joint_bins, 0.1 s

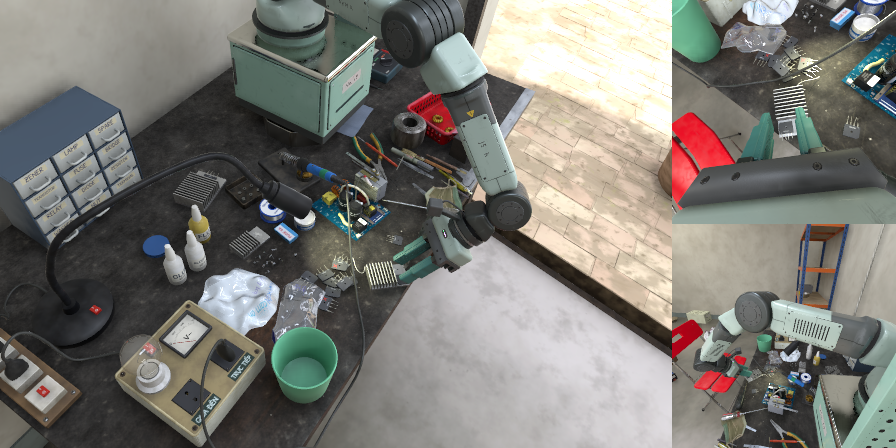R joints -69 77 8 63 -48 75 -33, 277 434 45, 48 -51 -71, -73 -69 0, 33. Camera 841 583 853, -55 -30 -78, -54 84 6

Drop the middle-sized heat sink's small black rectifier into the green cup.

128 128 128 128 128 128 128 89
